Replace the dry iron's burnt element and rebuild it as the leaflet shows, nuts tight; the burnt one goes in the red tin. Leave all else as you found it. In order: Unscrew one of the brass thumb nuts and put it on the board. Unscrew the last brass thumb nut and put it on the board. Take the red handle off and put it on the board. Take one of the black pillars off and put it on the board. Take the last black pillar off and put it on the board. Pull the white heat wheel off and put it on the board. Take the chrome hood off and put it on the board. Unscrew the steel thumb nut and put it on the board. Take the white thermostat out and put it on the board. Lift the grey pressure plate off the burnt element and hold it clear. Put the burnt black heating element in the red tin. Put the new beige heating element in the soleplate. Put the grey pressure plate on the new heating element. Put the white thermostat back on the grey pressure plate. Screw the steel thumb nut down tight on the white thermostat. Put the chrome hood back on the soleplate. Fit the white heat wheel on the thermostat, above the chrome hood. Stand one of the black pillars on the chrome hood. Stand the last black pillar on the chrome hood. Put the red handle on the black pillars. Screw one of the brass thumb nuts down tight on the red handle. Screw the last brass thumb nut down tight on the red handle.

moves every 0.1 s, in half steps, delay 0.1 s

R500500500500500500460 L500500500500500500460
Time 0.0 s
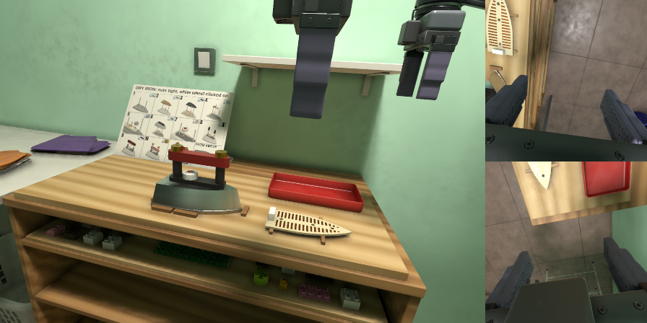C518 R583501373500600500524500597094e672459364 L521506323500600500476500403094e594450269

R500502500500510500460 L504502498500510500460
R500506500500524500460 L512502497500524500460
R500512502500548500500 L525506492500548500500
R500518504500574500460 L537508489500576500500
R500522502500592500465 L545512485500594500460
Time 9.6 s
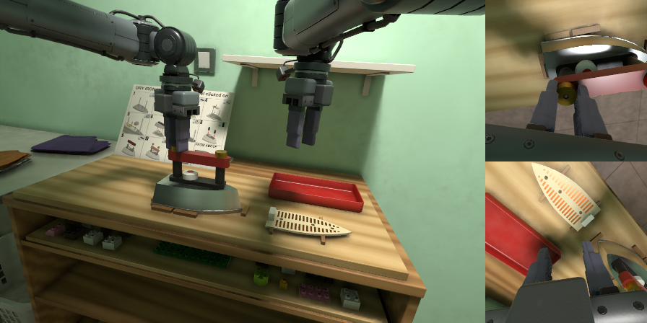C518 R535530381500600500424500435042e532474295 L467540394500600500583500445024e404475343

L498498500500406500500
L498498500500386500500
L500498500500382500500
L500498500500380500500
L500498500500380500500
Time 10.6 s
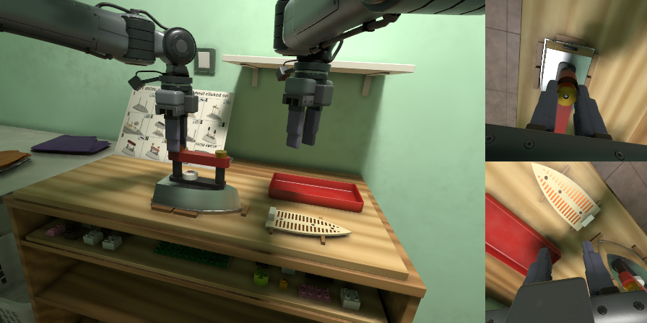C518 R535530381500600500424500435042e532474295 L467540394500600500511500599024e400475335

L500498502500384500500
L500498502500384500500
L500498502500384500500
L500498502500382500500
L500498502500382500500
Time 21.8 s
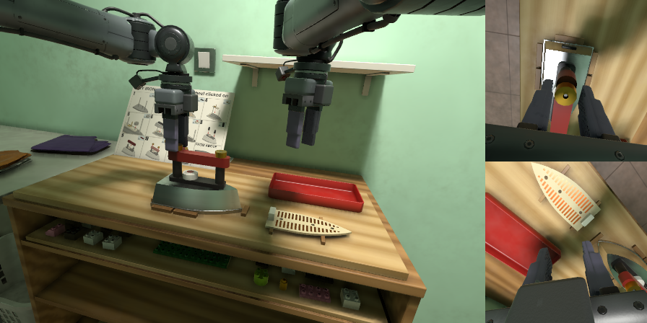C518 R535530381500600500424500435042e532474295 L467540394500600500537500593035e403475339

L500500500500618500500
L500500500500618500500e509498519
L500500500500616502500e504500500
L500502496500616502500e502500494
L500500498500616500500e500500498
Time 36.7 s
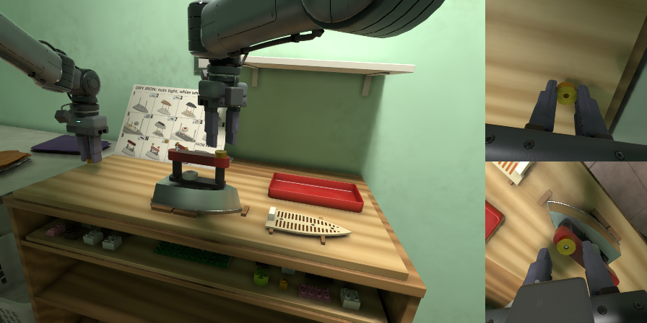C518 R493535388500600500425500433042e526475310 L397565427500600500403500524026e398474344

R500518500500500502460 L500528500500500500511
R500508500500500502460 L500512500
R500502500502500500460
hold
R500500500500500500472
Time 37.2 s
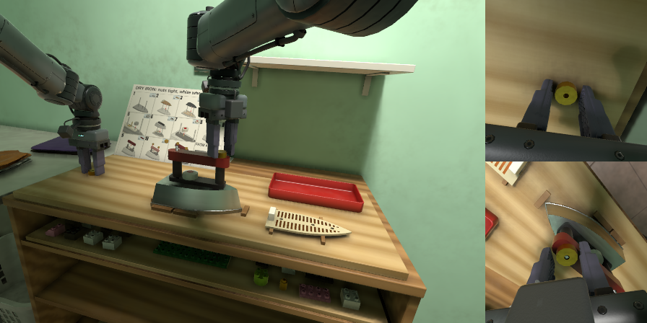C518 R493540388499600500425500433028e521475307 L397573427500600500403500524037e397474348

hold
R500500500500492500500 L502498500
R500500500500450500500 L502484500
R500500500500406500500 L502468498500502500500
R502500500500388500500 L506452494500508500500
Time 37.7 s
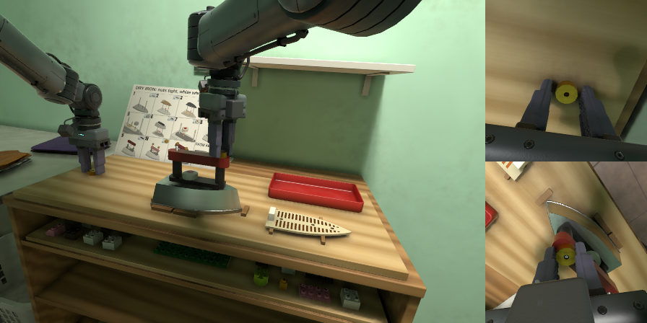C518 R493540388500600500438500422025e522475307 L397571427500600500403500524037e397474347

R502500500500384500500 L515438491500520500505
R502500500500382498500 L534436480500548500500
R502500500500382498500 L553440466500574500500
R502500500500382500500 L565444457498590500500
R502500502500382500500 L569444455498598500500
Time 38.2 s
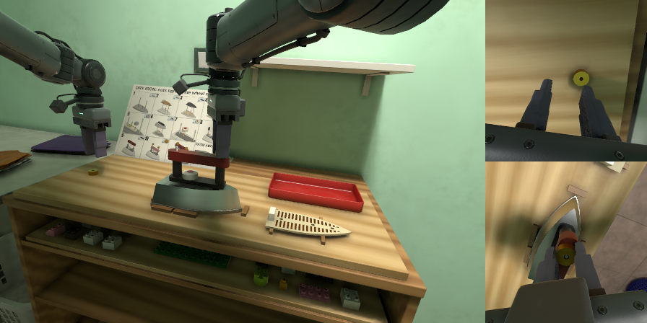C518 R493540388500600500541500409024e525475304 L404555422500600500417500555037e397475337

R502500502500382500500 L573446455500602500500
R502500502500384500500 L573448455500600500500
R502500502500382500500 L565450461498592500500
R500500502500382500500 L557458464498580500500
R500500502500384500500 L542470475498556500500
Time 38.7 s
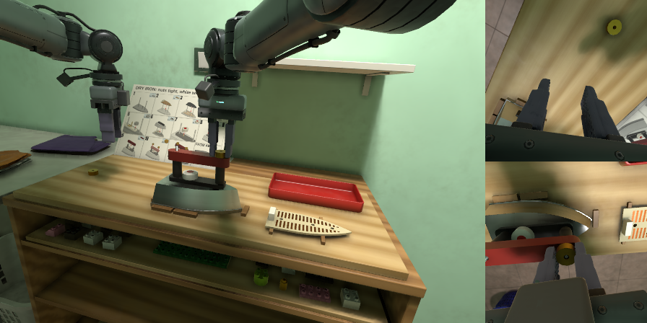C518 R493540388500600500600500498024e526475305 L423540410499600500493500600042e400474329

R500500502500384500500 L525482486498534500500
R500500502500384500500 L512492495500516498500
R500500502500384500500e502500530
R500500502500382500500
R498500502500382502500
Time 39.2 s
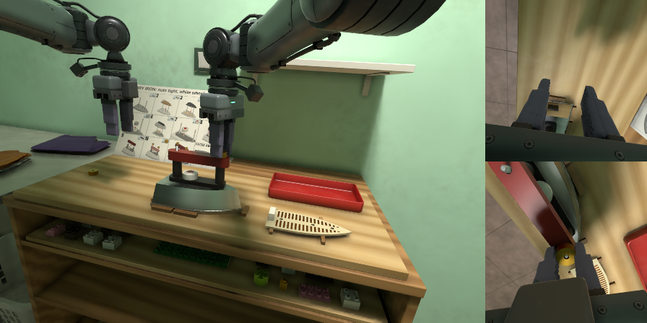C518 R493540388501600500546500589024e526475310 L429536406500600500524500597042e405474327

R498500502500384502500
R498500502500384500500e508498525
R498500500500384500500e506498506
R498500500500382500500e502500500
R500500500500382500500e500500502
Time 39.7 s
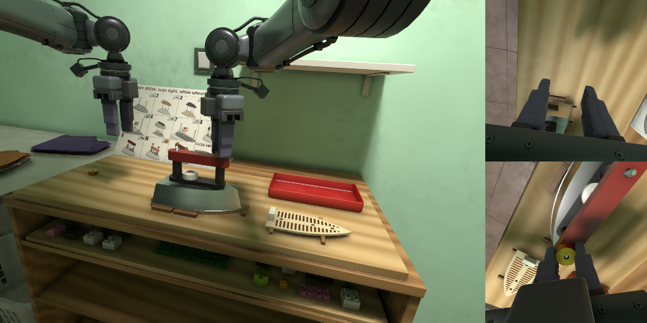C518 R493540388500600500440500580024e527474316 L429536406500600500523500597042e405474327

R500500500500384500500e498500500
R500500500500384500500e498500498
R500500500500384500500e498500500
R500500498500384500500e498500498
R500500498500392500511e498498500
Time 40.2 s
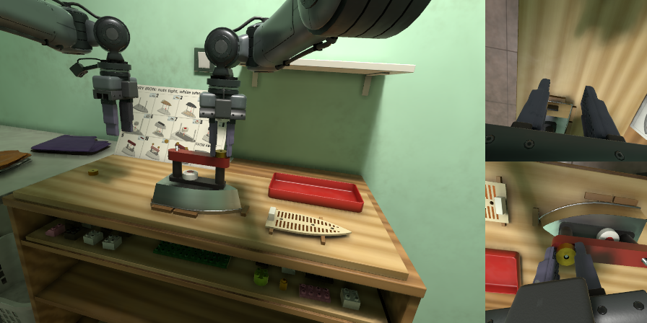C518 R493540388500600500402500481024e527475316 L429536406500600500523500597042e406474327

R500500500500434500500
R502500500500484500500
R502500500500544500500
R500500500500590500500
R498500498500612500500
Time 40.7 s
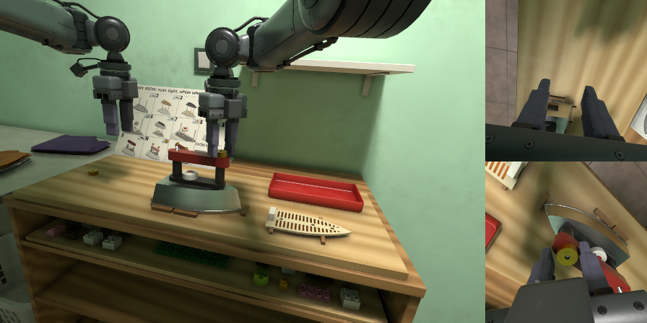C518 R493540388500600500415500447035e527475315 L429536406500600500523500597042e406474327

R500500500500616500500
R502500500500616500500
R500498500502616500500
R498500500502616500500
R500500500500616500500
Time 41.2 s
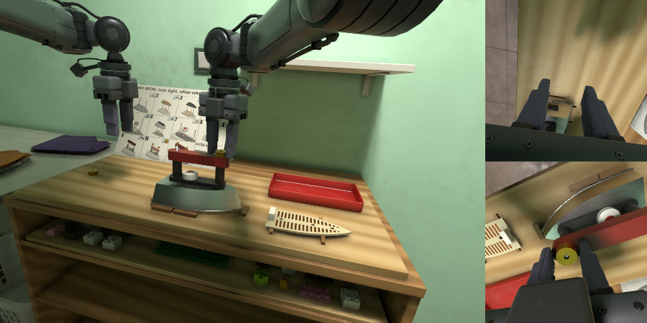C518 R493540388500600500414500551035e526475307 L429536406500600500523500597042e406474327

R500500500500616500500
R500500500500616500500
R500500500500616500500
R500500500500618498500
R500500500500616498500
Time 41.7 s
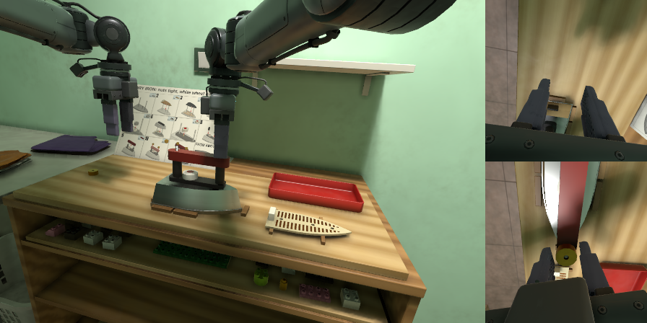C518 R493540388500600500508500600035e526475304 L429536406500600500523500597042e406474327

R502500500500616500500
R500500500500616500500
R500500500500616500500
R500500502500616500500
R500500502500616500500e485500519
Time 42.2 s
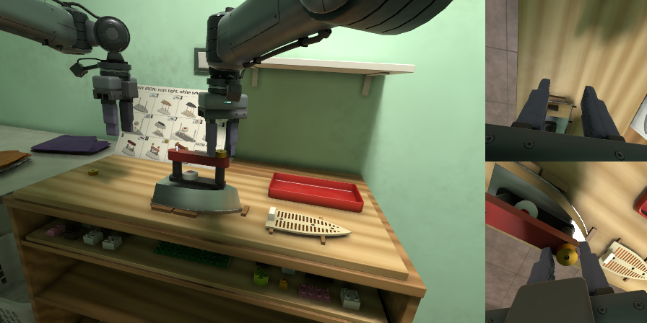C518 R493540388500600500593500536035e525475304 L429536406500600500523500597042e406474327

R500500500500618500500
R500500500500618500500
R502500500498616498500
R500500500498616498500
R500500500500616500500
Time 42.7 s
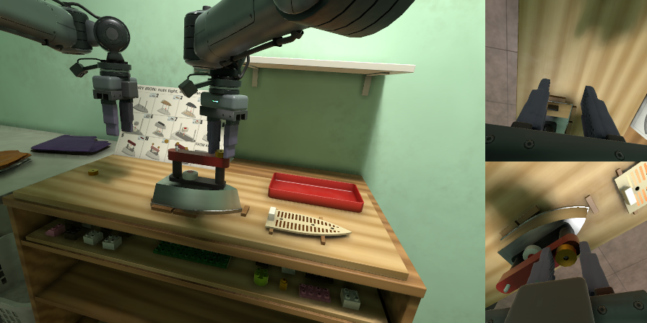C518 R493540388500600500573500431035e520475309 L429536406500600500523500597042e405474327

R498500498500616500500e479498509
R498500500500616500500e494498504
R502500502500616498500e500500502
R502500500500616500500e502500500
R500500500500618500500e500500498
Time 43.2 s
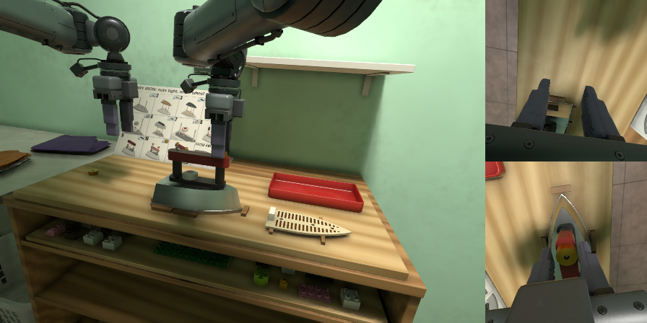C518 R493540388500600500470500405035e516474312 L429536406500600500523500597042e405474327

R500500500500618500500e500500498
R500500500500608500465e498500500
R500500500500568500500
R500500500500524500500
R500500500500504500500
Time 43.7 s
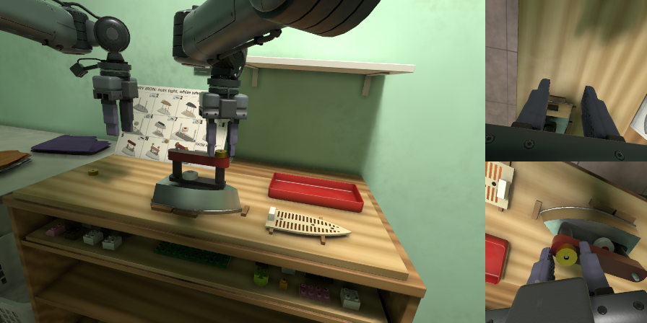C518 R493540388500600500405500470031e516475312 L429536406500600500523500597042e406474327

R500500500
hold
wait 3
R500500500500450500500
R500500500500400500500
R500500500500384500500
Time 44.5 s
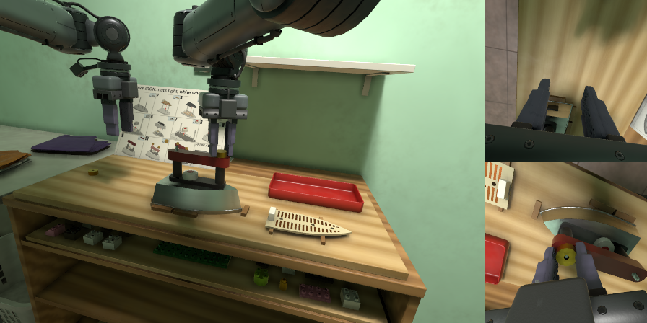C518 R493540388500600500409500458026e517475311 L429536406500600500523500597042e406474327

R500500500500382500500
R500500500500382500500
R500500500500382500500
R500500500500382498500
R500500500500382498500
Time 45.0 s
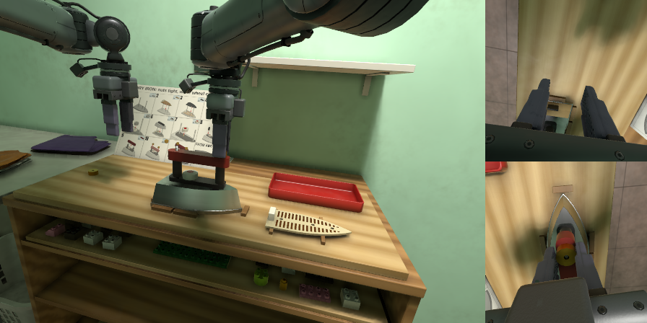C518 R493540388499600500498500400026e523475306 L429536406500600500523500597042e406474327

R500500500500382500500
R500500500500384500500
R500500502500384500500
R500500502500384500500
R500500502500384500500
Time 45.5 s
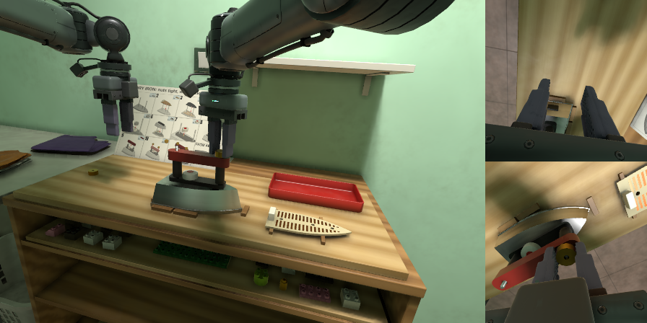C518 R493540388500600500589500455026e525475304 L429536406500600500523500597042e406474327

R500500502500384500500
R500500502500382500500
R500500502500382500500
R500500502500384500500
R500500502500384500500
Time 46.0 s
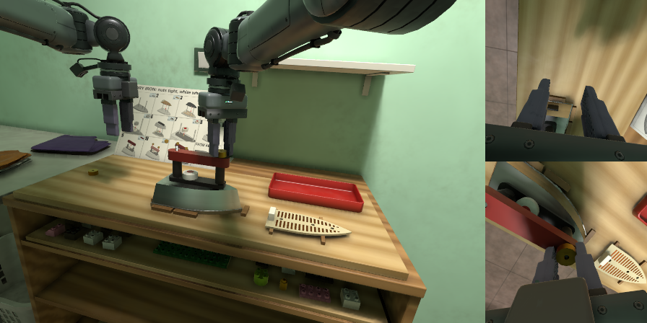C518 R493540388500600500579500561026e526475305 L429536406500600500523500597042e406474327

R500500502500384500500
R500500502500384500500e500498530
R500500502500384500500
R500500500500384500500
R500500500500384500500
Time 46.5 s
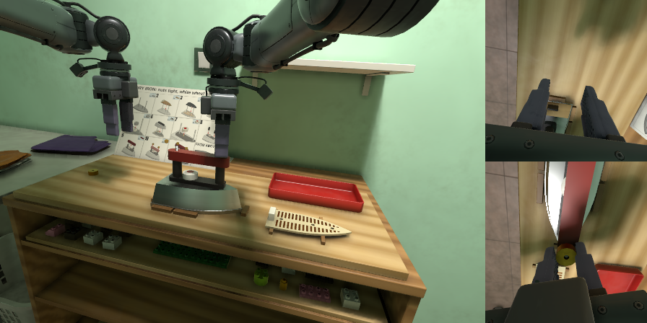C518 R493540388500600500469500595026e526475313 L429536406500600500523500597042e405474327

R500500500500382500500e505498520
R500500500500384500500e502500506
R500500500500384500500e500500500
R500500500500384500500e498500498
R500500500500382500500e498500500
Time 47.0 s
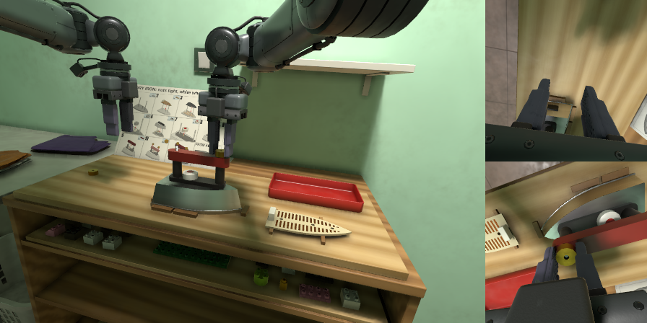C518 R493540388500600500403500524026e527474316 L429536406500600500523500597042e405474327

R500500500500384500500e498500500
R500500500500394500510e500500500
R500500500500434500509
R500500500500484500500
R500500500500544500500
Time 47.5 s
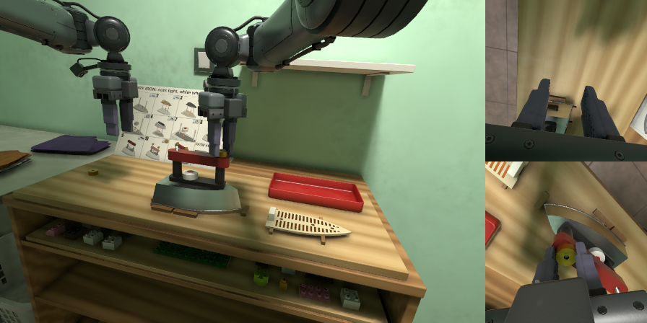C518 R493540388500600500424500435026e527475316 L429536406500600500523500597042e405474327

R500500500500590500500
R500500500500612500500
R500500500500616500500
R500500500500616500500
R500500500502616500500
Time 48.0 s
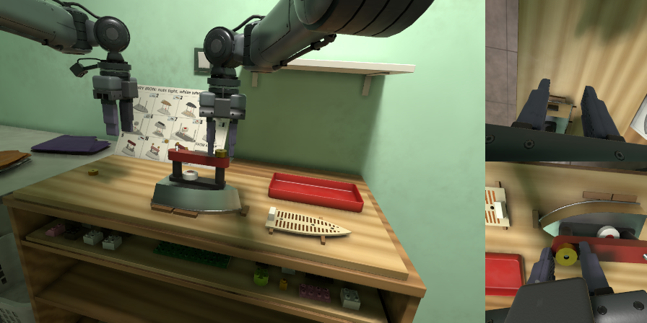C518 R493540388500600500400500509035e525475310 L429536406500600500523500597042e405474327

R500500500502616500500
R500500500500616500500
R500500500500616500500
R500498500500616498500
R500500500500616498500
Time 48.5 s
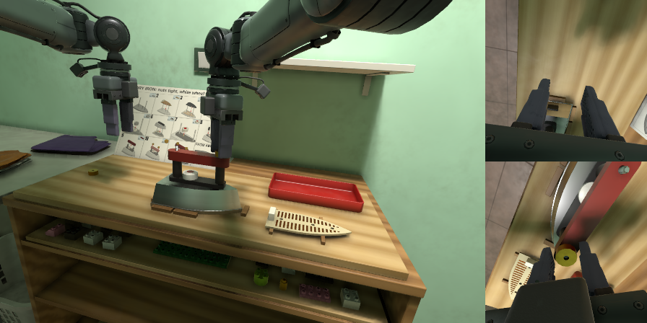C518 R493540388500600500465500594035e526475305 L429536406500600500523500597042e405474327

R500500500500616500500
R500500500500616500500
R500500500500616500500
R502500500500616500500
R500500500500616500500
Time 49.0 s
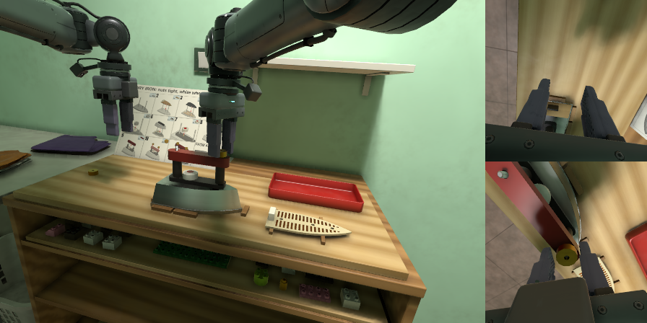C518 R493540388500600500569500573035e526475304 L429536406500600500523500597042e405474327

R500500500500616500500
R500500502500616500500e489500519
R500500500500616500500
R498500500500616500500
R502500500498618498500
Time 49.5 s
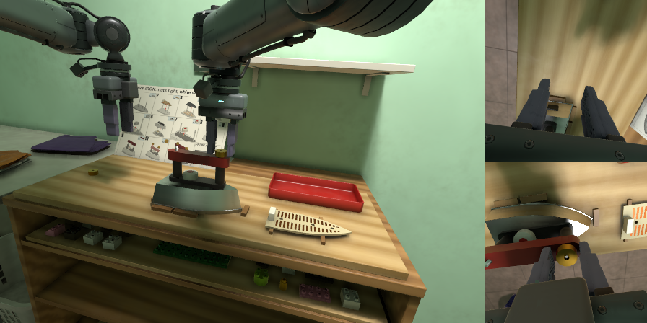C518 R493539388499600500595501470035e523475307 L429536406500600500523500597042e406474327

R500500502498618498500
R500500502500616500500
R500500498500614500500e479498509
R500500498500616500500e494498504
R502500500500618498500e502500500
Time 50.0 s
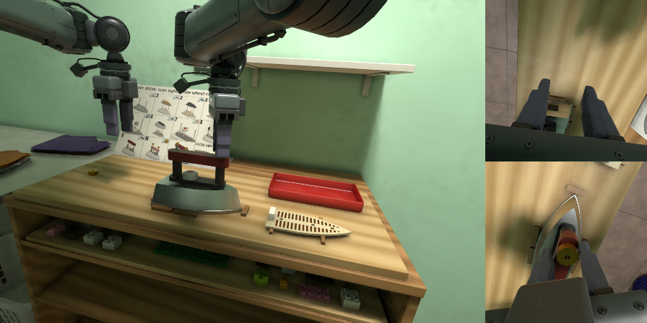C518 R493540388500600500503500400035e517475312 L429536406500600500523500597042e405474327

R500500500500616500500e500500500
R500500500500616500500e498500500
R498500500500616500500e500500500
R500500500500610500465e500500500
R500500500500568500500
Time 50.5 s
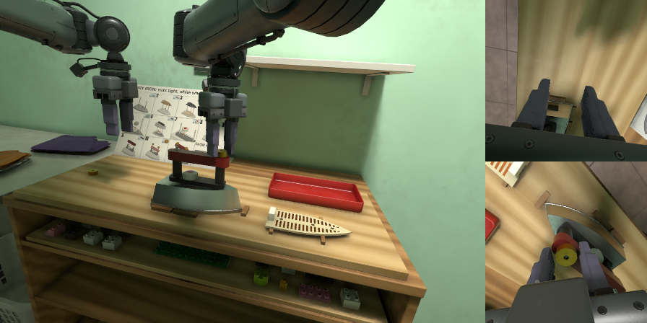C518 R493540388500600500417500444035e517474312 L429536406500600500523500597042e405474327

R500500500500524500500
hold
hold
R500500500500500500500
hold
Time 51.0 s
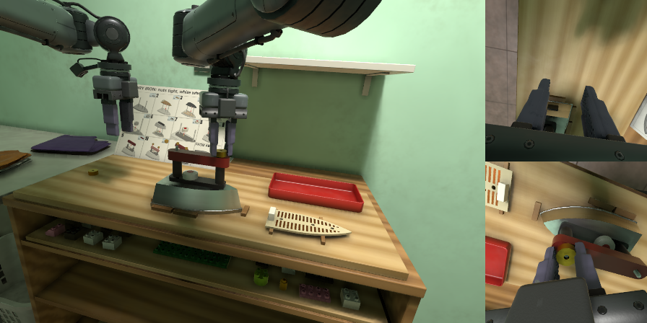C518 R493540388500600500404500472024e516475312 L429536406500600500523500597042e406474327

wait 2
R500500500500450500500
R500500500500400500500
R500500500500384500500
R500500500500382500500
R500500500500382500500
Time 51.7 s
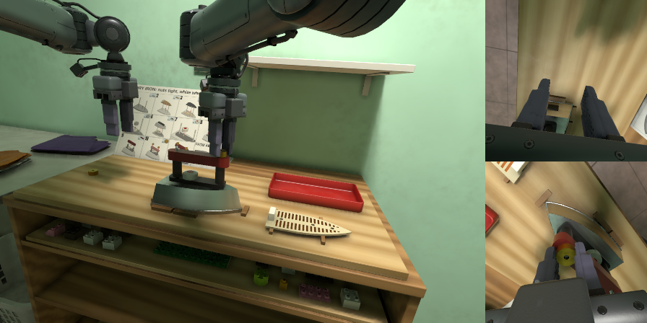C518 R493540388500600500436500423024e520475309 L429536406500600500523500597042e406474327

R500500500500382500500
R500500500500382500500
R500500500500384500500
R500500500500384500500
R500500500500382500500
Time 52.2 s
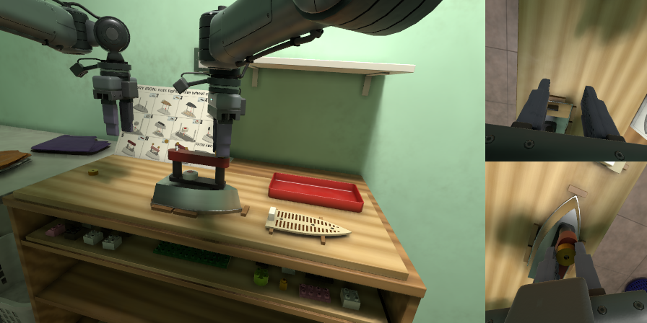C518 R493539388500600500542500409024e524475305 L429536406500600500523500597042e406474327

R500500500500382500500
R500500502500384500500
R500500502502384500500
R500500502502384500500
R500500502500384500500
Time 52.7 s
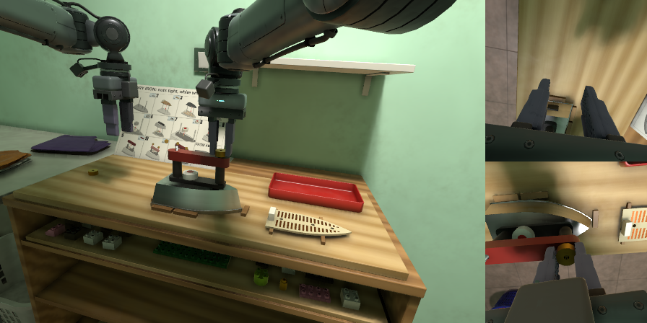C518 R493539388500600500600500498024e526475304 L429536406500600500523500597042e406474327

R500500502500384500500
R500500502500384500500
R500500502500382500500
R500500502500384500500
R500500500500384500500e502498530
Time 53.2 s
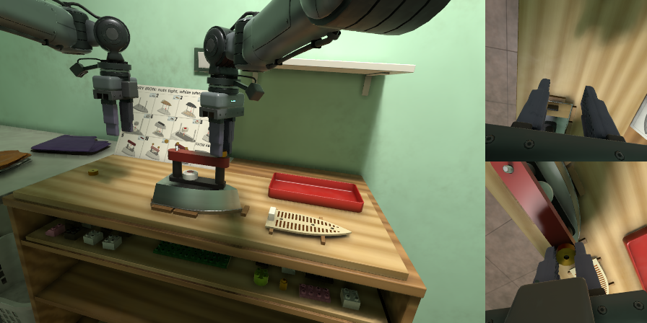C518 R493539388500600500534500594024e526475308 L429536406500600500523500597042e405474327

R500500500500384500500
R500500500500382500500
R500500500500384500500
R500500500500384500500e501500518
R500500500500384500500e498502500
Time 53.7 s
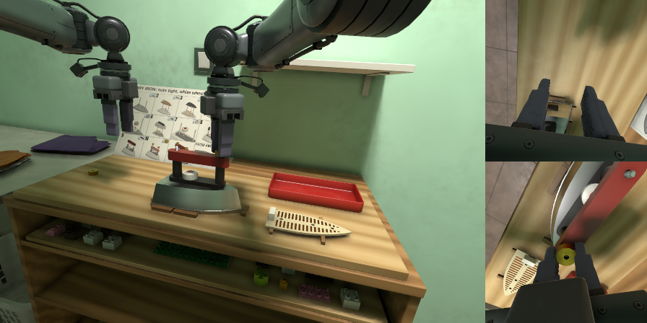C518 R493539388500600500431500572024e527475316 L429536406500600500523500597042e405474327

R500500500500382500500e498500500
R500500500500382500500e498500500
R500500500500384500500e498500500
R500500500500386500500e498500498
R500500500500394500511e498498500
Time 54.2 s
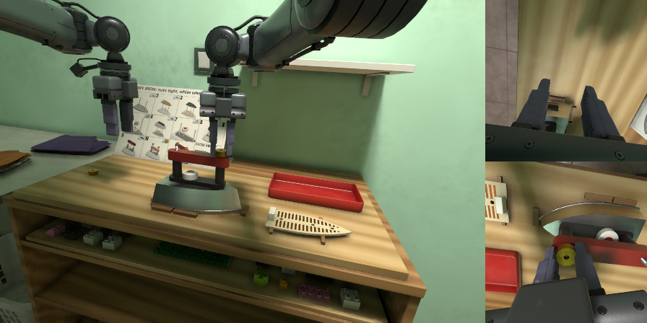C518 R493539388500600500402500480024e526475316 L429536406500600500523500597042e406474327

R500500500500432500500
R500500500500482500500
R500500500500544500500
R500500500500590500500
R500500498500610500500
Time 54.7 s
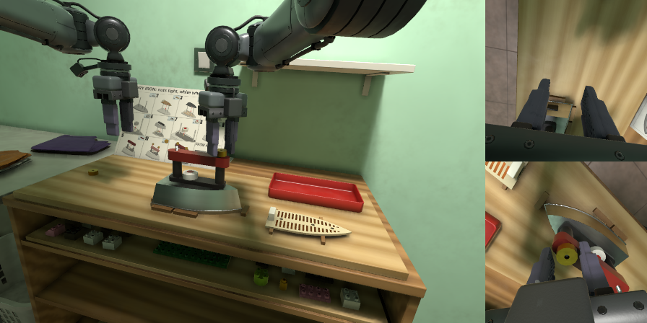C518 R493539388500600500416500446035e526475315 L429536406500600500523500597042e405474327

R500500500500616500500
R500500500500616500500
R500500500500616500500
R500500500500616500500
R500500500500616498500
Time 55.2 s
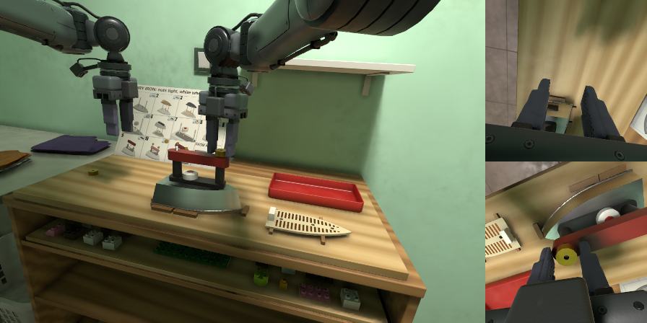C518 R493539388500600500414500550035e525475307 L429536406500600500523500597042e405474327

R500500500500616498500
R500500500502616500500
R500500500502616500500
R500500500500618500500
R500500502500618500500
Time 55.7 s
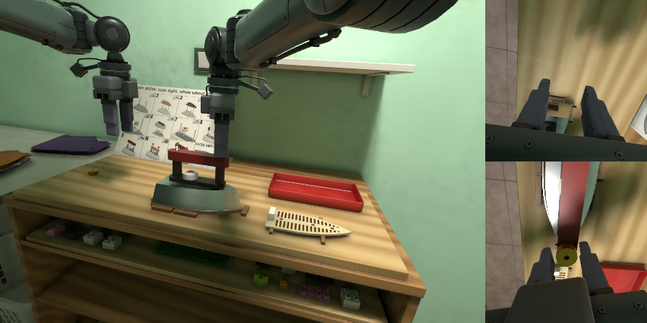C518 R493539388500600500507500600035e526475304 L429536406500600500523500597042e405474327

R500500500500616500500
R502500500500616500500
R500500500500616500500
R498500500498616500500
R500500500498616500500
